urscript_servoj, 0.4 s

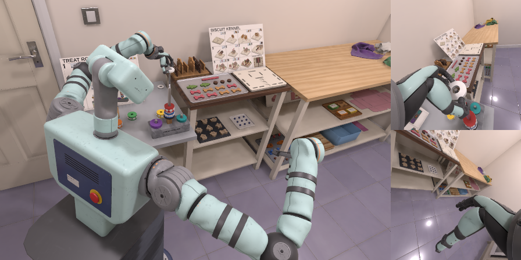R joints -10 83 42 109 110 -90 39, 430 -499 267, 0 0 -100, 100 0 0, 81, tips 13 -10 103, 18 89 104, 3 90 105. L joints 81 59 -33 104 98 -102 110, 587 146 363, 9 -46 -88, -98 -22 1, 25, tips 14 -13 91, 13 -66 91, 6 -37 57. Torso joints 188. Base. Camera -288 -478 942, 67 35 -65, 52 -85 8
servoj([-0.1719, 1.4557, 0.7271, 1.8980, 1.9218, -1.5672, 0.6802]) # right
rq_move(0) # right
set_thumb([0.013, -0.010, 0.103]) # right
set_index([0.018, 0.089, 0.104]) # right
set_middle([0.003, 0.090, 0.105]) # right
servoj([1.4163, 1.0355, -0.5745, 1.8169, 1.7145, -1.7879, 1.9113]) # left
rq_move(175) # left
set_thumb([0.014, -0.013, 0.091]) # left
set_index([0.013, -0.066, 0.091]) # left
set_middle([0.006, -0.037, 0.057]) # left
set_torso([0.188])
set_base([0.000, 0.000, 0.0000])

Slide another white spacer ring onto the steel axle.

servoj([-0.1712, 1.4559, 0.7249, 1.8975, 1.9208, -1.5658, 0.6797]) # right
servoj([1.2648, 1.0108, -0.5570, 1.8815, 1.5770, -1.7021, 1.8872]) # left
rq_move(186) # left
set_thumb([0.014, -0.016, 0.090]) # left
set_index([0.013, -0.063, 0.090]) # left
set_base([0.000, 0.000, -0.0004])
